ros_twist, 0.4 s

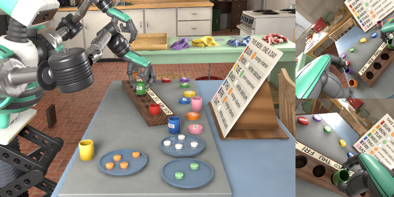R 513 45 82, 0 0 -100, 98 18 0, 27, tips 15 24 124, 24 68 126, 6 65 125, -10 42 56, -22 42 51. L 433 262 210, -1 0 -100, -100 0 1, 47, tips 15 -16 124, 24 -78 125, 6 -78 125, -10 -40 66, -21 -39 59. Base. Camera 592 -1100 434, -5 94 -33, 100 4 -3

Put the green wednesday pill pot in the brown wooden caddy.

right_twist: {linear: {x: 0.003, y: 0.001, z: -0.011}, angular: {x: 0.11, y: 0.00, z: 0.00}}
right_gripper: {position: 0.013}
right_thumb: {thumb_x: 0.000, thumb_y: 0.000, thumb_z: 0.000}
right_index: {index_x: 0.000, index_y: 0.000, index_z: 0.000}
right_middle: {middle_x: 0.000, middle_y: 0.000, middle_z: 0.000}
right_ring: {ring_x: 0.000, ring_y: 0.000, ring_z: 0.000}
right_little: {little_x: 0.000, little_y: 0.000, little_z: 0.000}
left_twist: {linear: {x: 0.000, y: 0.000, z: 0.000}, angular: {x: 0.00, y: 0.00, z: 0.00}}
left_gripper: {position: 0.047}
left_thumb: {thumb_x: 0.000, thumb_y: 0.000, thumb_z: 0.000}
left_index: {index_x: 0.000, index_y: 0.000, index_z: 0.000}
left_middle: {middle_x: 0.000, middle_y: 0.000, middle_z: 0.000}
left_ring: {ring_x: 0.000, ring_y: 0.000, ring_z: 0.000}
left_little: {little_x: 0.000, little_y: 0.000, little_z: 0.000}
cmd_vel: {linear: {x: 0.000, y: 0.000}, angular: {z: 0.000}}
